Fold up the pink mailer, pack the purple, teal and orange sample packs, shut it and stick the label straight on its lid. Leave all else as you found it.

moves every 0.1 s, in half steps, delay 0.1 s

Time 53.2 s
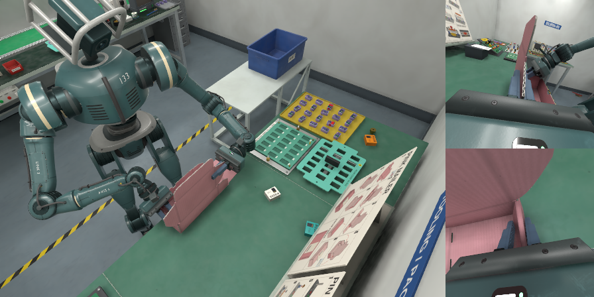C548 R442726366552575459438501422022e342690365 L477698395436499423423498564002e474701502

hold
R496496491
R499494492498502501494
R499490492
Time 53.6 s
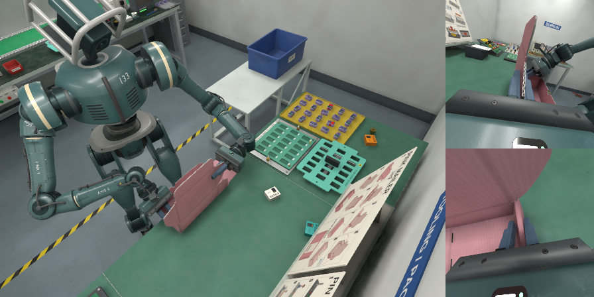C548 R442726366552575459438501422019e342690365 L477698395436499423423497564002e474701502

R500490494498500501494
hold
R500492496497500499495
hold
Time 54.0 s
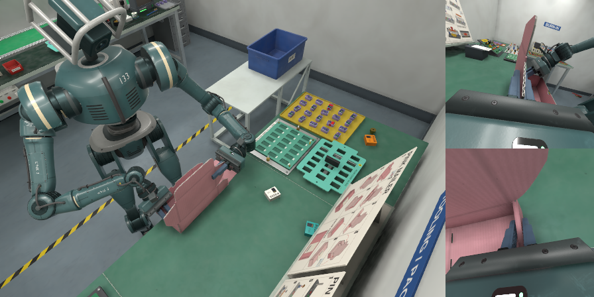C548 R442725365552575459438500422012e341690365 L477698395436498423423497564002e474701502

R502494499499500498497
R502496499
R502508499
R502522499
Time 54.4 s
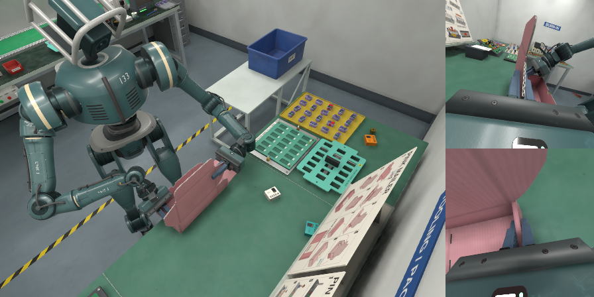C548 R441725365551575458437499422010e342690365 L477698395436498423423497564002e474701502

R503532501
R503538501e498506505
R503540501
R501544502
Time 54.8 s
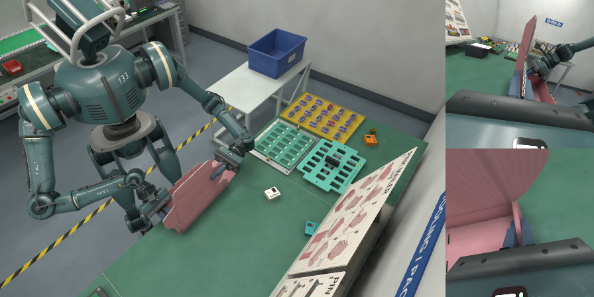C548 R441727365553573458437501422010e341690366 L476698394436501423423498564002e475701502

R501544504
R501544504
hold
R501532504
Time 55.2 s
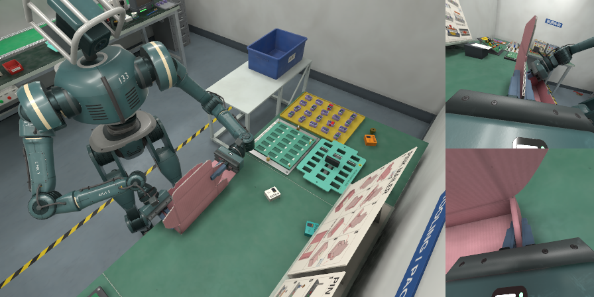C548 R442731364553573457437500422010e341691366 L476698394436501423423498564002e474701502

hold
hold
hold
hold
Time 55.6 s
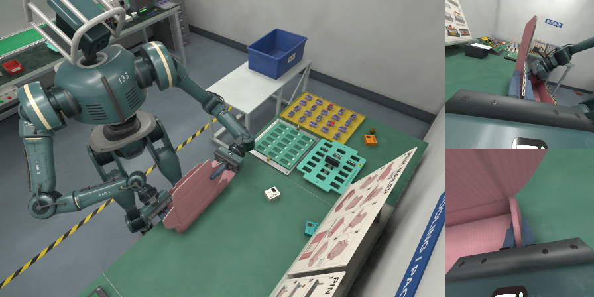C548 R442731364552574457437500422009e341691366 L476698394436501423423498564002e474701502

L504504499500500500500
hold
hold
hold
L501502497500500500500
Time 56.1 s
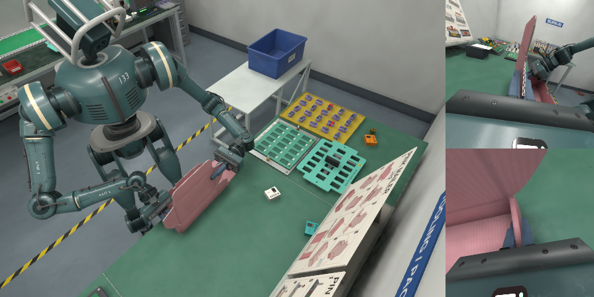C548 R442731364552574457437500422009e341691366 L476698394437501423423499563002e474701502

hold
hold
hold
R501526504 L503510503504504505523
R501524504 L504514505505506507500
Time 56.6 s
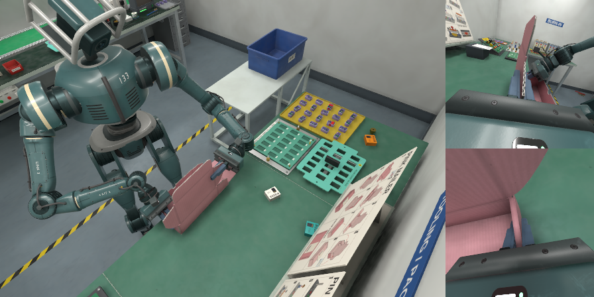C548 R442731364552574457437500422009e341691366 L476698394437501422422499563002e474701502

L504514505
L506504504501502504500
L522502524
L543502545
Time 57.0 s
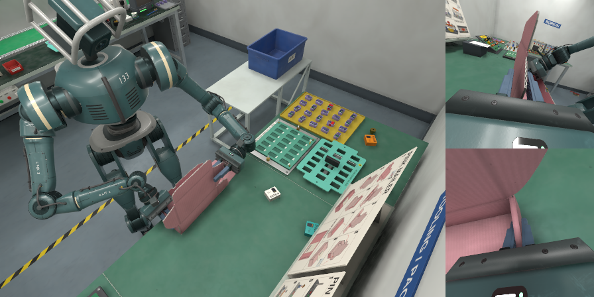C548 R442731365552574458437500422009e341691366 L478700397435501424424495565025e475701503

L555504560
L558504561500498500475
L547508548508490505500
L534512532519480510500e499480552
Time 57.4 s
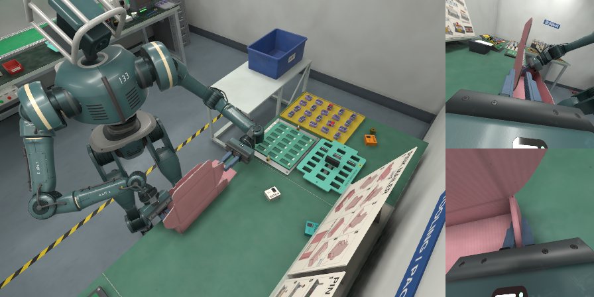C548 R442731365552574458437500422009e341691366 L488700409436501423423495564016e476698508

L521516515529470514500
L513518506535462519500
L509520501538460520500
L510520503538460520500
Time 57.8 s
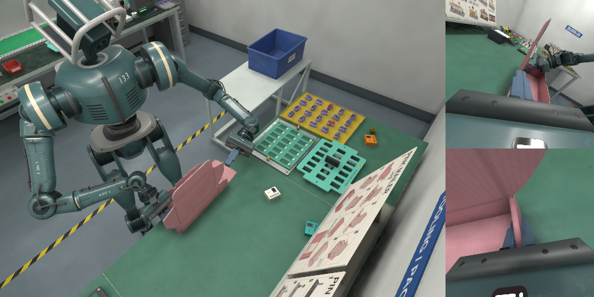C548 R442731365552574458437500422009e341691366 L492703412454512412413473541000e474694520

L510520505538460520500
L511522506538458520500
L511524506538458520500e549408539
L509522507535462519500e575378522
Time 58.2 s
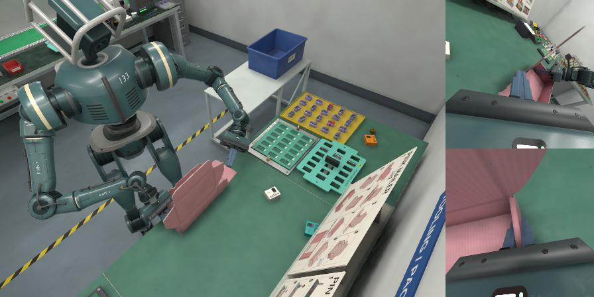C548 R442731365552574458437500422009e341691366 L493707413478532408411454505000e476683532

L507514506525472514500e574384501
L505510502514482509500e554412490
L507508502511486506500e544426481
L505506502510490505500e542428475
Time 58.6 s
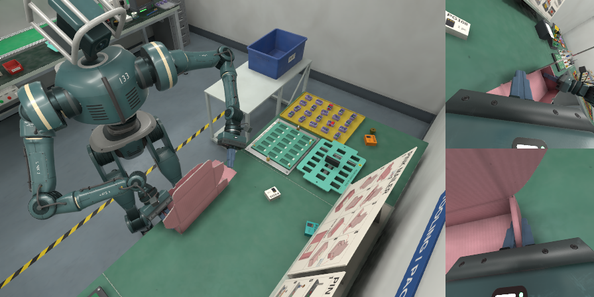C548 R442731365552574458437500422009e341691366 L494710414491545411417448481000e489661534

L501506502509492507500e528456483
L500506500509490507500e510484492
L503506501508488505500e494510507
L504506500510488505500
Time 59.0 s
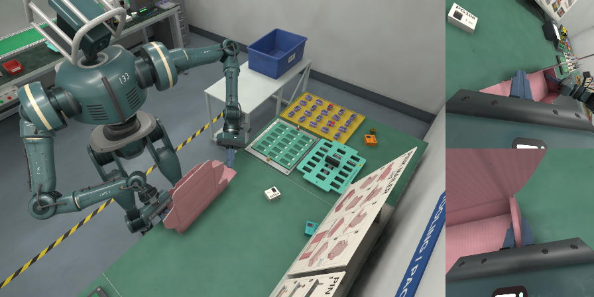C548 R442731365552574458437500422009e341691366 L494711415495551414420446472000e495651530

L506512504519480510500
L507518508530468516500e459590510
L507520512537460518500e469582493
L507520512537460518500e488560475
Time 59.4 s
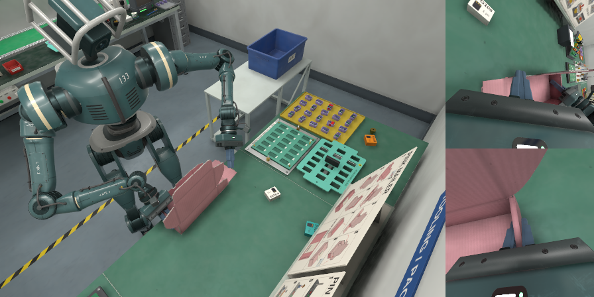C548 R442731365552574458437500422009e341691366 L495713417505564423432446450000e489664533

L504514509527472513500e499534477
L501508504e502512489
Le501502497
hold
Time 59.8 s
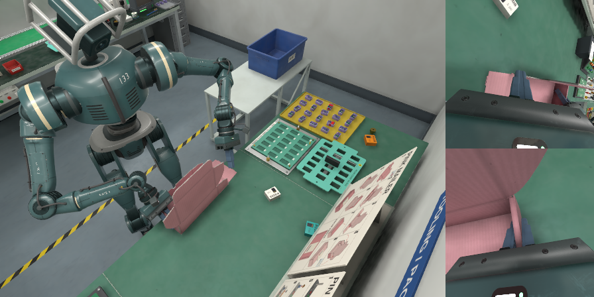C548 R442731365552574458437500422009e341691366 L496715418511575435445450433000e487672529

hold
hold
hold
L503504497
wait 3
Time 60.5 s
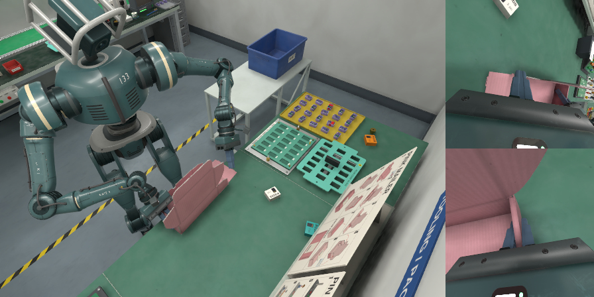C548 R442731365552574458437500422009e341691366 L496716418511575435445450433000e488672529

L503522475501498502500
L503540452
L493544443500500500500
L482540453
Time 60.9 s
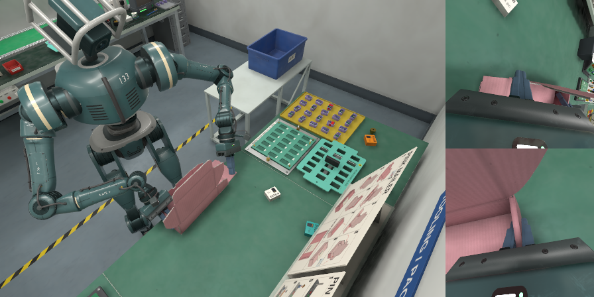C548 R442731365552574458437500422009e341691366 L496721412511575435446450432000e487678524

L476534466
L475530480
L472518505
L463508527
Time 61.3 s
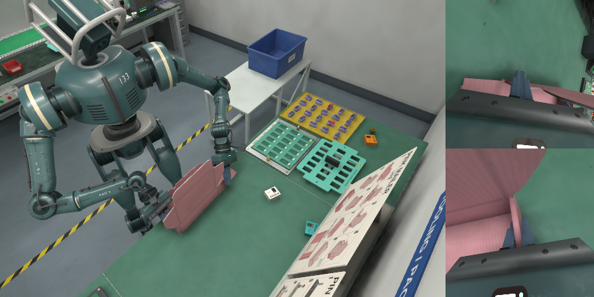C548 R442731365552574458437500422009e341691366 L491727406512575435446450432000e483688517

L456502530
L450502520
L446502504
L445502491
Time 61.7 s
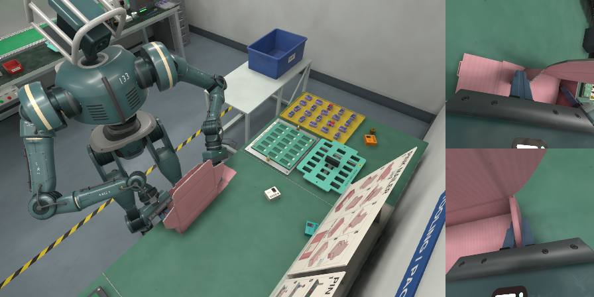C548 R442731365552574458437500422009e341691366 L481727411512575435446450432000e479689521

L449500475
L457500461
L470500451
L483502446
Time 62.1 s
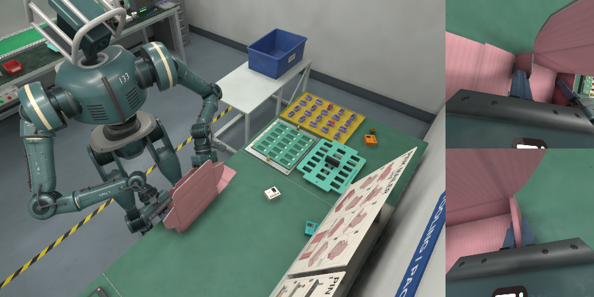C548 R442731365552574458437500422009e341691366 L471727405512575435446450432000e473697516

L496500441
L507500446
L510502464
L505498490
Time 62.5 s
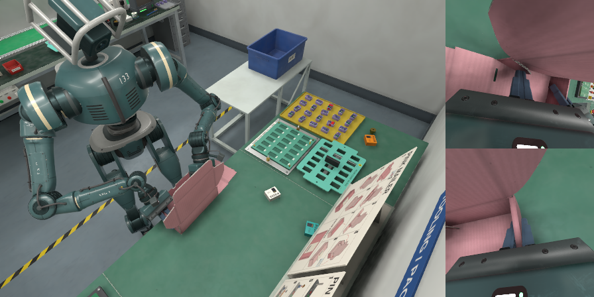C548 R442731365552574458437500422009e341691366 L471727394512575435446450432000e472703504

L495474515
L486450536e516482524
L484446551505506507500e528470534
L484458564511512517500
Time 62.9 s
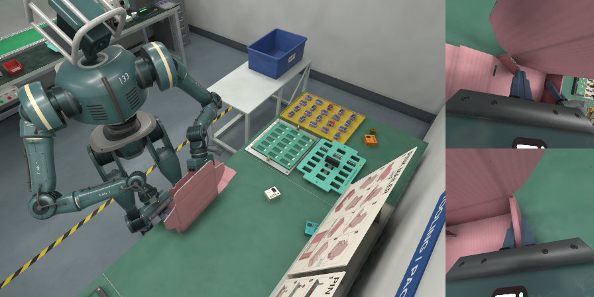C548 R442731365552574458437500422009e341691366 L469720399511575435446450432000e473701505

L487476578520520529500
L491488592526528539500
L493492597527530543500
L492494600527528541500
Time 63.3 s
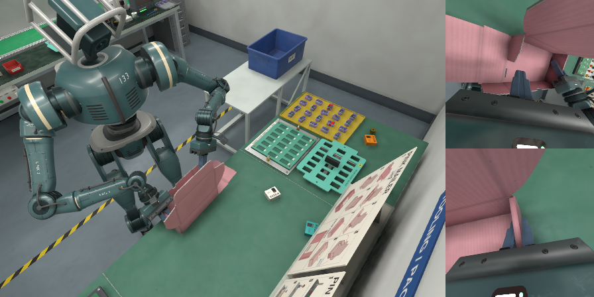C548 R442731365552574458437500422009e341691366 L466715416484583447447448434000e482689516

L488502597517518528500e504428576
L485514589e458464585
L481528578501502502500e428496580
L479538557e433506558
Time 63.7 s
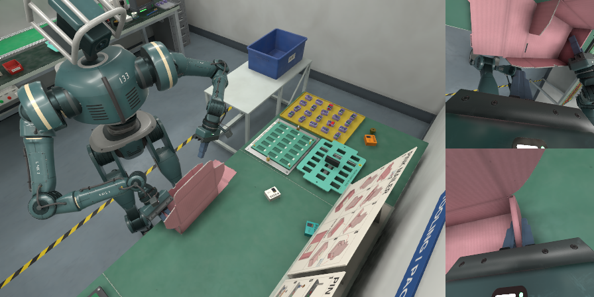C548 R442731365552574458437500422009e341691366 L463716436466584458448446434000e482676532

L479550528
L477556492
L482546464
L493522449
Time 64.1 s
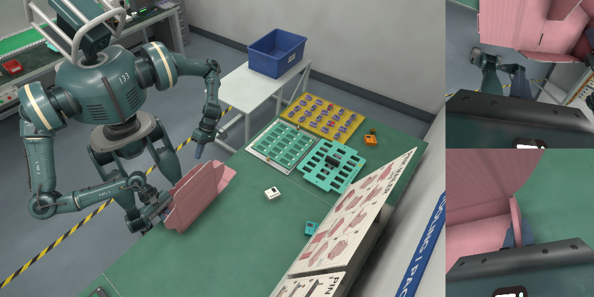C548 R442731365552574458437500422009e341691366 L457726439466584458448446435000e473678539

L510504449
L533498459
L546498463
L544500457
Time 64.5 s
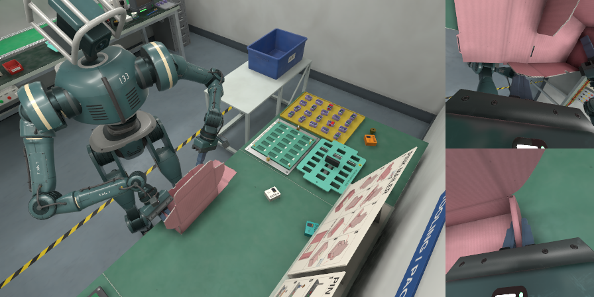C548 R442731365552574458437500422009e341691366 L461727430466584458448446434000e476685529

L531500447
L516498442500500500500
L499498442
L484500442
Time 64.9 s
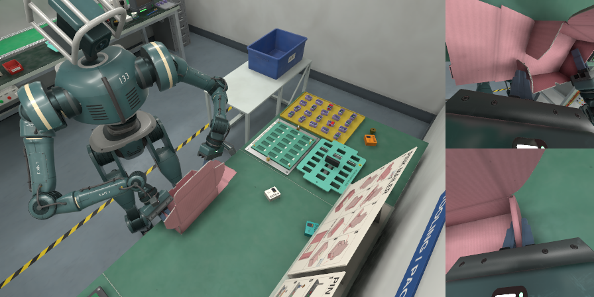C548 R442731365552574458437500422009e341691366 L466727419466584458448446434000e480690519

L468502450
L457502461
L448502477
L443502490
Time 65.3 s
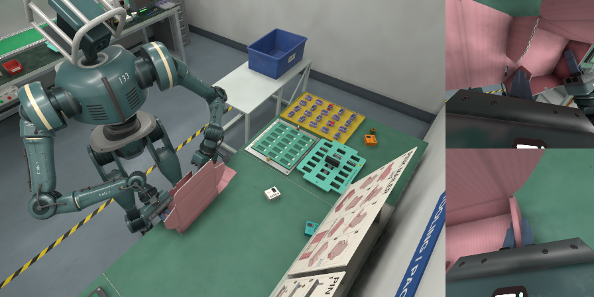C548 R442731365552574458437500422009e341691366 L459727410466584458448446434000e479696508

L454500497
L477502501
hold
hold
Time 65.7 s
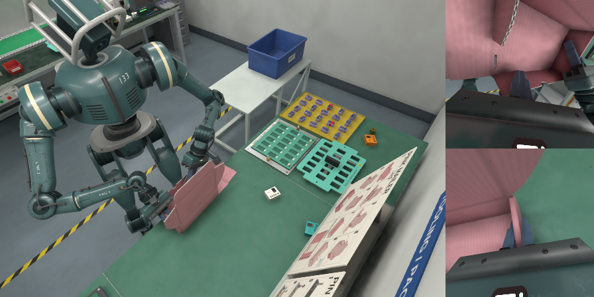C548 R442731365552574458437500422009e341691366 L452727410466584457448446434000e476699506

hold
L516474498
L534446500
L544440515
L546458540e522468539
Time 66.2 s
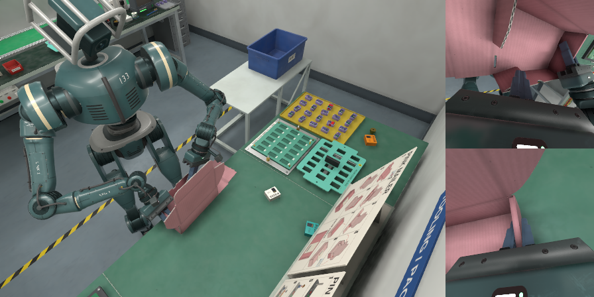C548 R442731365552574458438500422009e341691366 L455721410466584458448446434000e479697505

L546476570499500503500e510454582
L545492588497498503500e496442611
L541504583490494502500e464454617
L539514566481490501500e418490603
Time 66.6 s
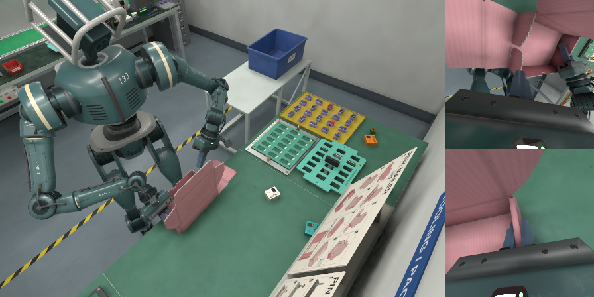C548 R442731365552574458438500422009e341691366 L464715423465583456449444435000e481688520

L540524559472484500500e382508593
L548534563461476500500e349508591
L555542569454468498500e333502572
L560544571452466499500e336504542
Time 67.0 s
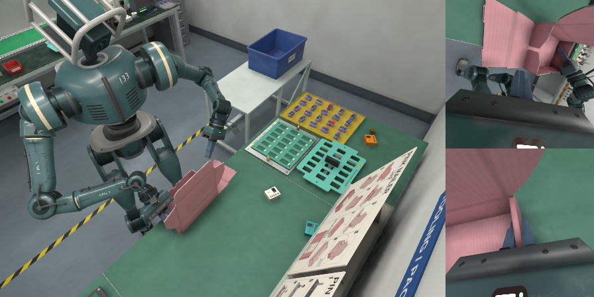C548 R442731365552574458438500422009e341691366 L472719437470572437455432442000e459687540

L552548561461470498500
L530556533478484498500
L508564505
L500566494
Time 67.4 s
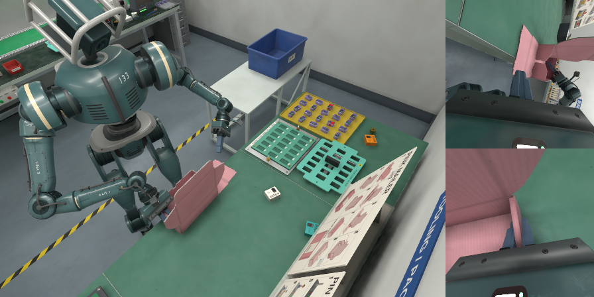C548 R442731365552574458438500422009e341691366 L481729450486552416465418455000e433689544

L500556494502500499500
L500530496
hold
hold
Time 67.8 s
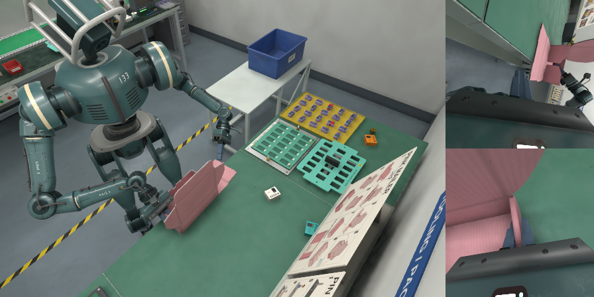C548 R442731365552574458438500422009e341691366 L481739449486552416464418455000e432692541

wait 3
L502500499
hold
hold
L488502485
L475500473500498500500
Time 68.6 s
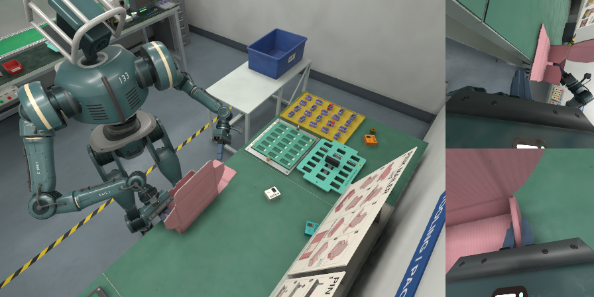C548 R442731365552574458438500422009e341691366 L481739449486552416464418455000e432692541

L471492469
L477482475
L485464478
L493450481
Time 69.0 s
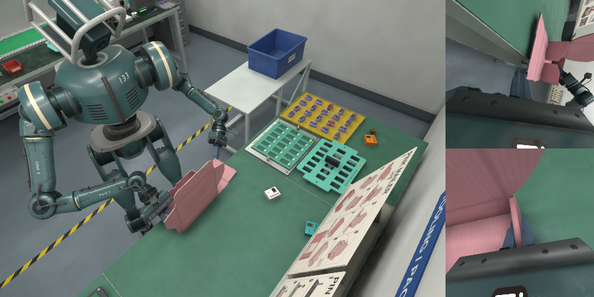C548 R442731365552574458438500422009e341691366 L476737444487552416464418455000e430693540

L496444480
L498444477
L495446470
L494450464
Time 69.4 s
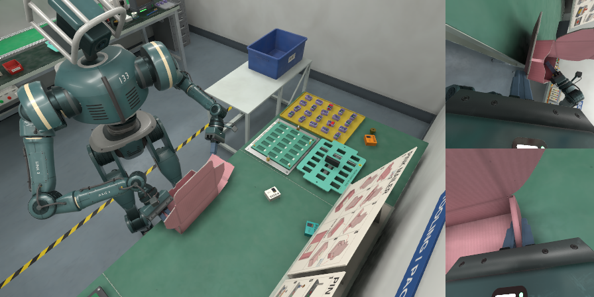C548 R442731365552574458438500422009e341691366 L475726440487552416464418455000e432691542

L492454458
L491460454
L493468449502500499500
L496474446503500497500
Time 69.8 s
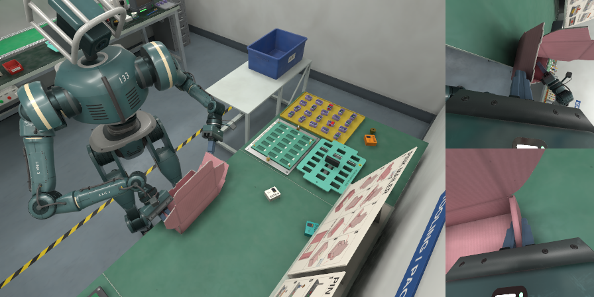C548 R442731365552574458437500422009e341691366 L473716432487552416464418455000e438693540

L495478444507500495500
L495484444509500495500
L492488447510500492500
L489494450511500489540
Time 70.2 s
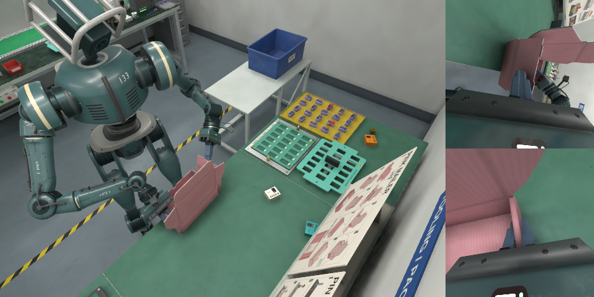C548 R442731365552574458437500422009e341691366 L472711421488556418462422451000e447699531

L486496454513500489540
L488500458515500488540
L494508468516498485540
L498514477516496481540
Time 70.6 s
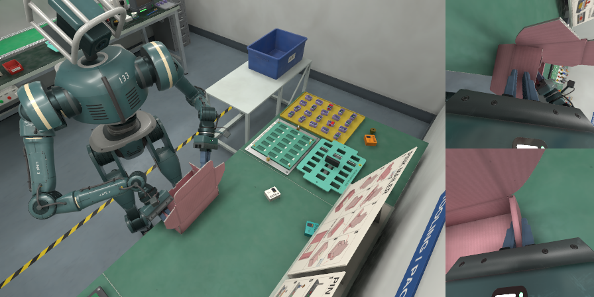C548 R442731365552574458437500422009e341691366 L469710411493565424456430444017e454704519

L499518481515496479534
L500520483517496478500
L501524487518496476500
L503526490520494473500
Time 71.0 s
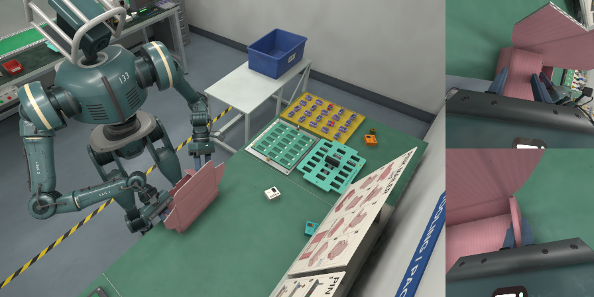C548 R442731365552574458437500422009e341691366 L469713407506573432448444435053e456707511

L505526492520494469500
L505528492521494466486
L507530491525494458500
L509532490527496453500
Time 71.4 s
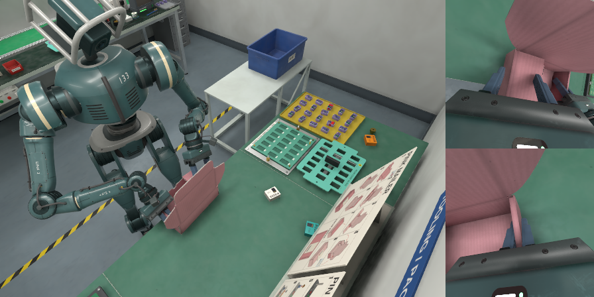C548 R442731365552574458437500422009e341691366 L469718406525579444441466426059e456709503

L510528494522498462500
L509524496512498476500
L510522498507498484500
L508522499506500487500
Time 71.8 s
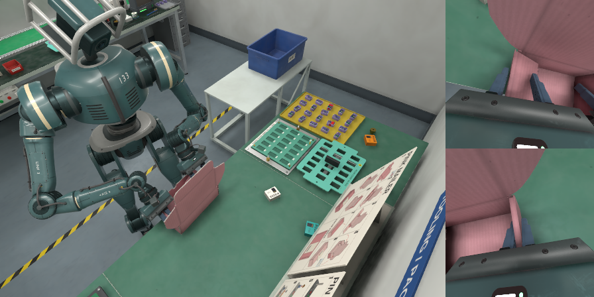C548 R442731365552574458437500422009e341691366 L470723404547576456438494422046e456711497

L506516500505500492500
hold
hold
L509506501500500500494
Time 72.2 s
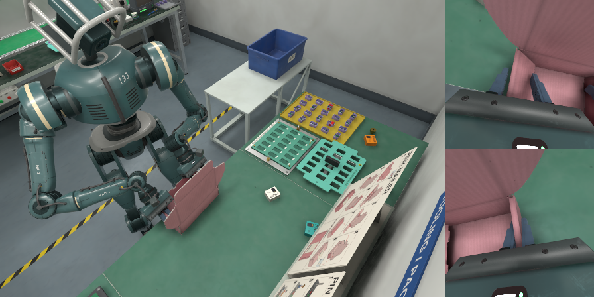C548 R442731365552574458437500422009e341691366 L471726405552574458438500422046e456711497

L517510504500498500500
L520512507
L519510505501496502494
L514506503
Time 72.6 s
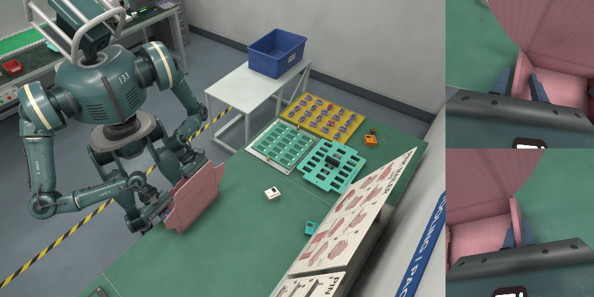C548 R442731365552574458437500422009e341691366 L473727405553574459438500421041e456710498

L509500501500498500494
L506496500
L507496502502500499494
L505496502
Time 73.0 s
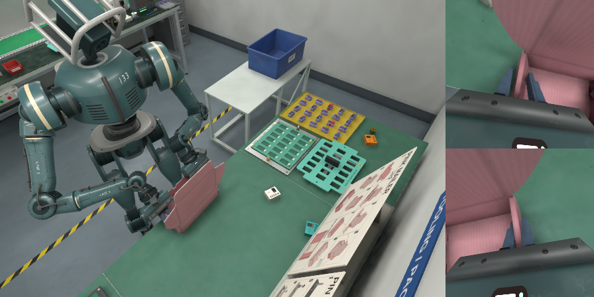C548 R442731365552574458437500422009e341691366 L474727405553575459439499421030e456710498

L508496503502498499494
hold
L510498505499498498494
L510496505
